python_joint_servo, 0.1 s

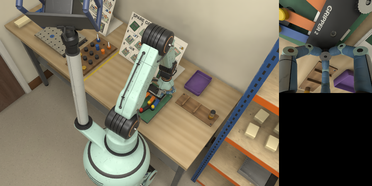R joints -7 29 125 -3 20 9, 375 46 45, -1 -1 -100, 100 1 -1, 20, tips 0 -18 132, 16 8 132, -15 9 132. Torso joints 286. Base. Camera -372 -378 1322, 43 35 -83, 64 -77 0
arm.servo_j([-0.119, 0.505, 2.173, -0.059, 0.347, 0.160])
arm.gripper.move(0.020)
arm.move_thumb(0.000, -0.018, 0.132)
arm.move_index(0.016, 0.008, 0.132)
arm.move_middle(-0.015, 0.009, 0.132)
torso.move(0.286)
base.move(0.000, 0.000, 0.000)

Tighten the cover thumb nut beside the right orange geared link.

arm.servo_j([-0.116, 0.506, 2.172, -0.042, 0.349, 0.637])
arm.gripper.move(0.006)
arm.move_thumb(0.000, -0.011, 0.128)
arm.move_index(0.004, 0.003, 0.125)
arm.move_middle(-0.005, 0.003, 0.125)
